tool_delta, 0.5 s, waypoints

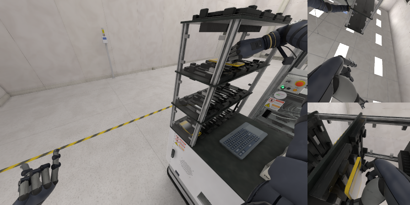R 385 127 569, -33 60 73, -91 0 -41, 47, tips 15 6 125, 15 91 126, 6 45 63, -10 43 56, -22 42 51. L -351 327 161, -39 -55 74, -90 39 -19, 72, tips 15 12 123, 15 -106 123, 6 -44 74, -10 -41 66, -22 -39 59. Base. Head -20 34. Camera 598, 0 57 82, 100 0 0

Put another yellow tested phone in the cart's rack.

R511502519500500500485t500526498i501474499m500500501r500500500l500500500 L500500500500500500499i500500500m500499499r500500500l500500500 B500500500
